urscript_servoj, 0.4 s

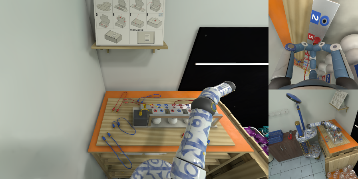R joints 24 69 -49 46 67 84 134, 603 -351 962, 27 25 -93, -94 29 -20, 0, tips 0 -7 133, 4 3 132, -6 3 133. Torso joints 572. Base. Head 0 40. Camera 22 153 1605, 77 0 -64, 0 -100 0
servoj([0.4242, 1.2004, -0.8510, 0.8051, 1.1737, 1.4617, 2.3399])
rq_move(255)
set_thumb([0.000, -0.007, 0.133])
set_index([0.004, 0.003, 0.132])
set_middle([-0.006, 0.003, 0.133])
set_torso([0.572])
set_base([0.000, 0.000, 0.0000])
set_head([0.0017, 0.7005])

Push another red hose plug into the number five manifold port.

servoj([0.4244, 1.2008, -0.8450, 0.8111, 1.1711, 1.4538, 2.3351])
rq_move(254)
set_thumb([0.000, 0.004, 0.128])
set_index([-0.005, -0.003, 0.126])
set_middle([0.005, -0.003, 0.125])
set_torso([0.570])
set_base([0.000, 0.000, -0.0002])
